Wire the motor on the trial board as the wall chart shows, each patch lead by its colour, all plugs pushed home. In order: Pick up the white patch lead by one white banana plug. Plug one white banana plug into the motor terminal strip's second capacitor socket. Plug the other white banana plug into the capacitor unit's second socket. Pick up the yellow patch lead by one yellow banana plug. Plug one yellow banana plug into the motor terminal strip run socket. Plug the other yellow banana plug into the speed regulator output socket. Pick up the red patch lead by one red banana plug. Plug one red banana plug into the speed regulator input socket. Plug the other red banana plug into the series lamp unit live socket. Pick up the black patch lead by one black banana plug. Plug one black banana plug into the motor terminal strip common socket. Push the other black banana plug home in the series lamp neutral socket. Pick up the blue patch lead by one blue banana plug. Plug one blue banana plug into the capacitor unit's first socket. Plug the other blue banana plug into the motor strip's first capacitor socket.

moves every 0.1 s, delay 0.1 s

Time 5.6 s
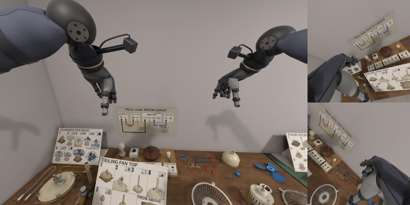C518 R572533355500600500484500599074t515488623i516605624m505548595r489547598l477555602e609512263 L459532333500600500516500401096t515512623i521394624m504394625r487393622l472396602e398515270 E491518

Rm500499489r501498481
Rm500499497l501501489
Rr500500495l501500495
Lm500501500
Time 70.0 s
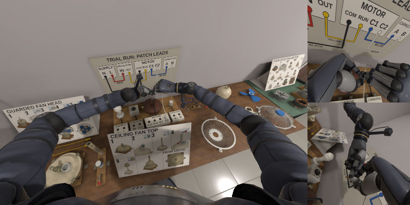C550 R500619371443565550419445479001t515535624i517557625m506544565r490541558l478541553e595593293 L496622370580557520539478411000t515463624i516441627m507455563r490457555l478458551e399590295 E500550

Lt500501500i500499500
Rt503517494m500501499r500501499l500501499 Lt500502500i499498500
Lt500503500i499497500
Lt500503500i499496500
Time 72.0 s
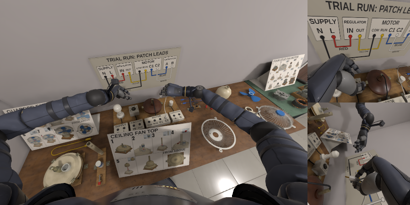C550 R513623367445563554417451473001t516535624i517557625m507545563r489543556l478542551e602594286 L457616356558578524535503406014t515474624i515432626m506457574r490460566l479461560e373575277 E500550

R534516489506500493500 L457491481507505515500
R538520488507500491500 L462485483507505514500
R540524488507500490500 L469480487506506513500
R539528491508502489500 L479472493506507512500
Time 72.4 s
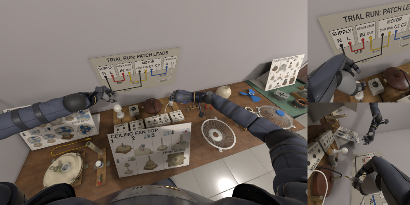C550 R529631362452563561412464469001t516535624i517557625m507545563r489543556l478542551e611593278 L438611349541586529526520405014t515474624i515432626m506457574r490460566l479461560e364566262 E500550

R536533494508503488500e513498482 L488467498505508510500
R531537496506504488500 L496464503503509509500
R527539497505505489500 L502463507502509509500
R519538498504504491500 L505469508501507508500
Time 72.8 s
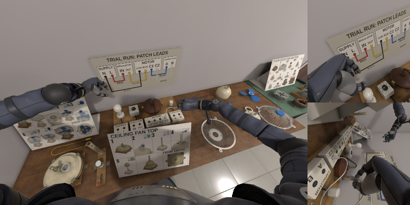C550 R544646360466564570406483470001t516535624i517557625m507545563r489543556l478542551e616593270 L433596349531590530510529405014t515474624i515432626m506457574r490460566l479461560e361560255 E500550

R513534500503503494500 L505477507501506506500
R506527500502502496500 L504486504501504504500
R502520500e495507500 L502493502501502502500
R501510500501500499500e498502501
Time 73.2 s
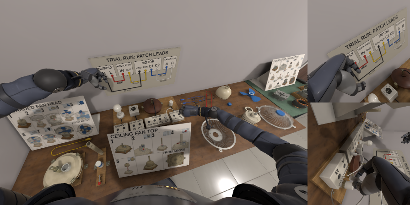C550 R549659360474563573404492473001t516535624i517557625m507545563r489543556l478542551e614598266 L435588351526592530500531405014t515474624i515432626m506457574r490460566l479461560e362558259 E500550

L500499500500500500500
L500500500
hold
R500501500
R499504501
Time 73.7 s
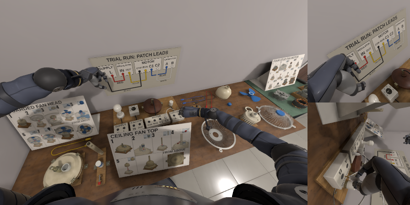C550 R550661360475563574404493473001t516535624i517557625m507545563r489543556l478542551e614599267 L435587351526592530500531405014t515474624i515432626m506457574r490460566l479461560e362558260 E500550

R499508502
R500508502
R500506501
R499503500
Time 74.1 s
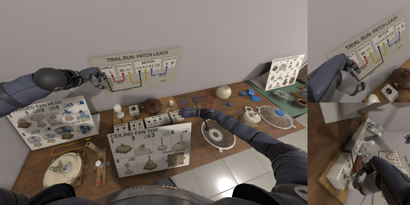C550 R550664360475563574404493473001t516535624i517557625m507545563r489543556l478542551e612601267 L435587351526592530500531405014t515474624i515432626m506457574r490460566l479461560e362558259 E500550

R499503499
hold
hold
hold
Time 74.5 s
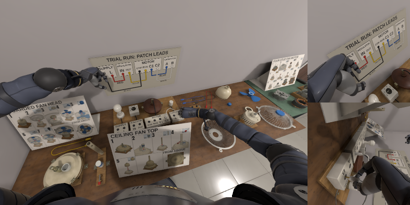C550 R549664361475562574404493473001t515535624i517557625m507545563r489543556l478542551e612601268 L435587352526592530500531405014t515474624i515432626m506457574r490460566l479461560e362558260 E500550

R500500499
R500497499
R500495500
R500495501
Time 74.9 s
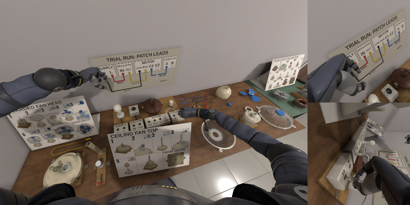C550 R549664360475563574404493473001t516535624i517557625m507545563r489543556l478542551e612601267 L435587351526592530500531405014t515474624i515432626m506457574r490460566l479461560e362558260 E500550

R500497500
hold
hold
hold
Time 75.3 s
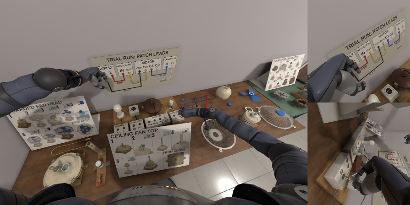C550 R549662360475563574404493473001t516535624i517557625m507545563r489543556l478542551e613600268 L435587351526592530500531405014t515474624i515432626m506457574r490460566l479461560e362558260 E500550

R500502500504501501500
R501505499508501502500e493518485
R501506499506501502500e492518487
R501505499e494510493
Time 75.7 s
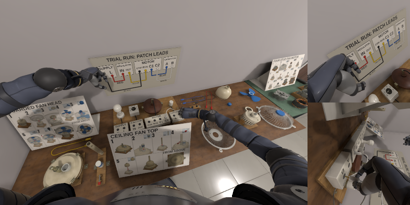C550 R549664360474557578404493474001t516535624i517557625m507545563r489543556l478542551e611604265 L435588351526592530500531405014t515474624i515432626m506457574r490460566l479461560e362558259 E500550

R499503500501500500500e496506497
R499503499e497505498
R500502500e498503499
Re499501500
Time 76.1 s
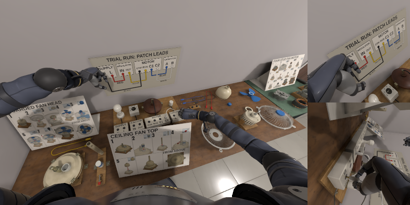C550 R549665360474556579404493474001t516535624i517557625m507545563r489543556l478542551e609607262 L435588351526592530500531405014t515474624i515432626m506457574r490460566l479461560e362558259 E500550

hold
hold
R500501500t504521492i503480491
R501505500t506532485i506469483m500500501r500500501l501499500
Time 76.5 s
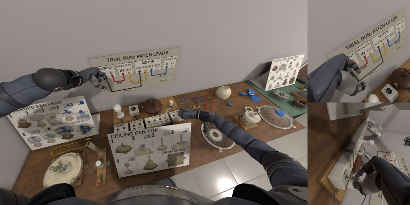C550 R549665360474556579404493474001t516535624i517557625m507545563r489543556l478542551e609608262 L435588351526592530500531405014t515474624i515432626m506457574r490460566l479461560e362558260 E500550

R502508500t506538480i507465478
R502509499i508464478r500501500
R502509500499500500500m500500499
R503509501t508537481
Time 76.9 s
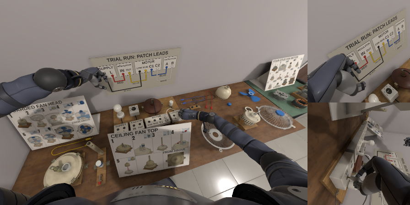C550 R550666361474555579404493473000t514536624i516557625m507545564r490543556l478541551e608609263 L435587352526592530500531405014t515474624i515432626m506457574r490460566l479461560e362558260 E500550

R503507503499500501500
R503506500
R503507498
R504507497499500500500
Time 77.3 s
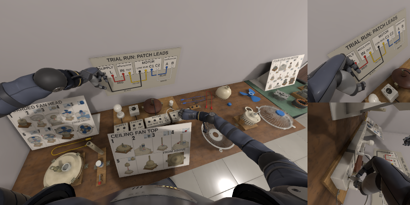C550 R550667361473555579404491473000t514537624i516557625m507545563r490543556l478541551e607610263 L435588352526592530500531405014t515474624i515432626m506457574r490460566l479461560e362558260 E500550

R504508496499500501500
R506508498
R506508500498501500500
R506508501498501501500
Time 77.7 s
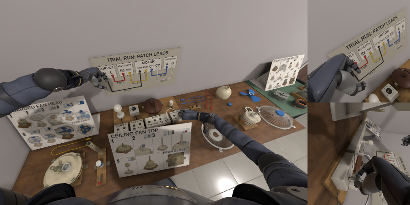C550 R550667360472555579404489473000t513538623i516558626m507545563r490543556l478541551e607610262 L435588352526592530500531405014t515474624i515432626m506457574r490460566l479461560e363558260 E500550

R505508502t510534482i509462477l500501500
R503508502499500500500
R501509501499500500500
R500509500
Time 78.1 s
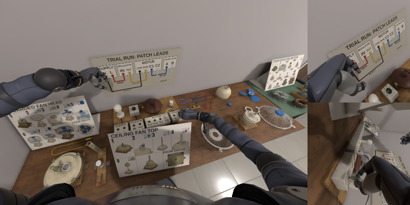C550 R550667361471555578405487473000t513538623i516559626m507545563r490543556l478542551e606611263 L435587352526592530500531405014t515474624i515432626m506457574r490460566l479461560e362558260 E500550

R499508498499500500500
R500507497
R501507497t511534482i509461476
R503508496
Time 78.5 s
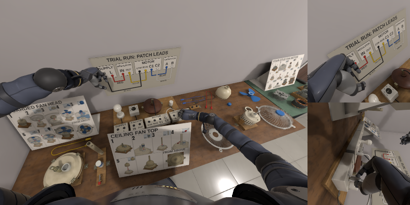C550 R549668361470555578405486473000t512538623i516558625m507545563r490543556l478542551e606611262 L435588352526592530500531405014t515474624i515432626m506457574r490460566l479461560e362558260 E500550

R505508497
R504508498
R503508499
R503508500
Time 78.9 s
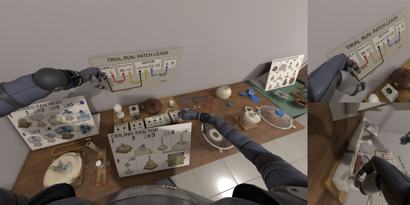C550 R550668361470554578405486473000t513538623i516558626m507545563r490543556l478542551e606612262 L435588352526592530500531405014t515474624i515432626m506457574r490460566l479461560e363558260 E500550

hold
Rt512533482i509462477
hold
R503508499
R503509497
R504509496
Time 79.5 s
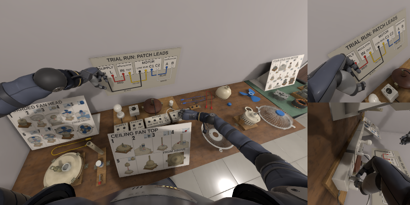C550 R550668361470554578405486473000t513538623i516558626m507545563r490543556l478542551e606612263 L435588352526592530500531405014t515474624i515432626m506457574r490460566l479461560e362558260 E500550

R505509497
R506509499
R506509500
R505509501498501500500
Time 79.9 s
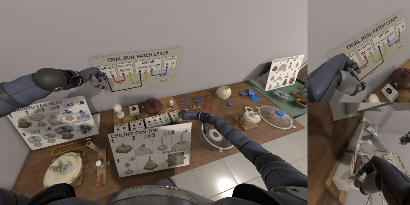C550 R550668361470554578405486473000t513539623i516559626m507545563r490543556l478542551e606612262 L435588352526592530500531405014t515474624i515432626m506457574r490460566l479461560e363558260 E500550

R503509502t512532483
R501509501
R499509499
R499510498i510460476
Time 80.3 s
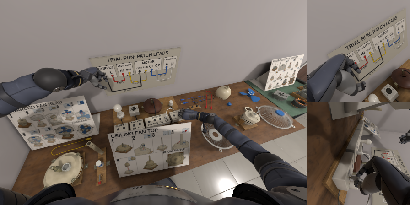C550 R550668362470555578405485474000t514539623i516559626m507545563r490543556l478542551e605612263 L435587352526592530500531405014t515474624i515432626m506457574r490460566l479461560e362558260 E500550

R500509496
R500507496499500500500
R502507496
R504507496499499501500
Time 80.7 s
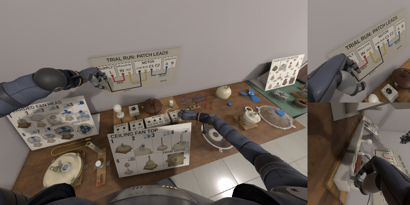C550 R550669360470555578405485474000t514539623i516559626m507545563r490543556l478542551e605612262 L435588351526592530500531405014t515474624i515432626m506457574r490460566l479461560e362558260 E500550

R504508498
R503508499
R502508499
hold
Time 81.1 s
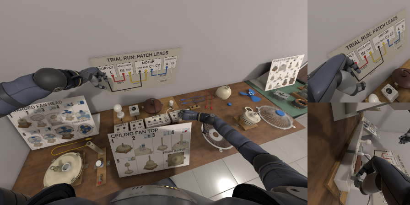C550 R550669361469554578405484473000t513539623i516559626m507545563r490543556l478542551e604613263 L435587352526592530500531405014t515474624i515432626m506457574r490460566l479461560e362558260 E500550

Rt513532483i510460475
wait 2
R501501501500500500500
Ri509461476
hold
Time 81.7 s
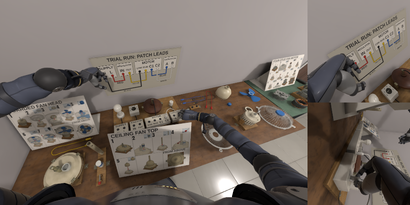C550 R550668361469554578405484473000t515538623i516559625m507545563r490543556l478542551e604613262 L435588352526592530500531405014t515474624i515432626m506457574r490460566l479461560e362558260 E500550

hold
hold
R500500500
hold
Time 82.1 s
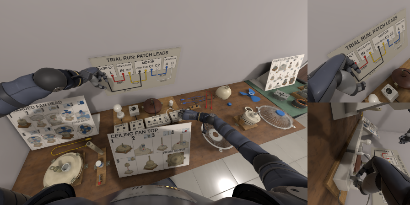C550 R550668361469554578405484474000t515538623i516559625m507545563r490543556l478542551e604613262 L435587352526592530500531405014t515474624i515432626m506457574r490460566l479461560e362558260 E500550

Ri510460475
hold
R500500500
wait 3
Rt510529486i509463479
Rt504514495i503482493
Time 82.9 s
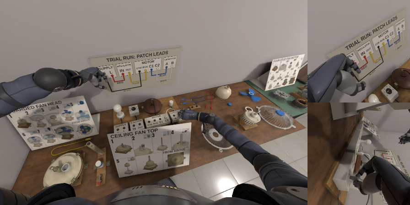C550 R549668361469554578405484473000t516538624i516558625m507545563r490543556l478542551e604612262 L435587351526592530500531405014t515474624i515432626m506457574r490460566l479461560e362558260 E500550

Rt500499500i500501500
Rt500499500i500502500
Rt501498500i500503500
Rt501497500i499503500
Rt500490500i499507500m500500502r500499502l500499501
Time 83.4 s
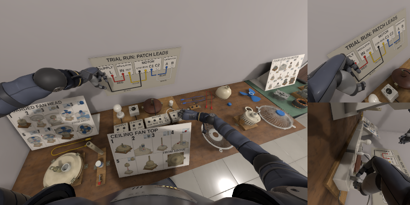C550 R549668361469554578405484473004t515535624i516562626m507545563r490543556l478542551e604613262 L435588351526592530500531405014t515474624i515432626m506457574r490460566l479461560e362558259 E500550

Rt500492500i499507499m500499507r500498506l501498505
Ri500503499m500499505r500499504l500499503
Rm500499507r500498506l501498505
Ri500499500m500499505r500499505l500500503
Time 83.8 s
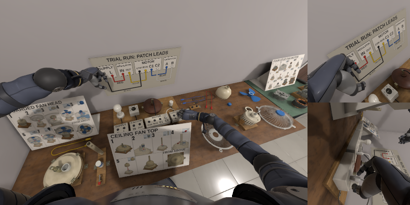C550 R549668361469554578405484473014t515527624i515568625m507544568r490542561l478541555e604613262 L435588351526592530500531405014t515474624i515432626m506457574r490460566l479461560e362558260 E500550

R502500493499501499500m499500505r500498503l500500502
R504501482498503497500r500500502l500500502e511499481
R505495475498506495500t500500501e519493473
R502485471498509493500m500500501
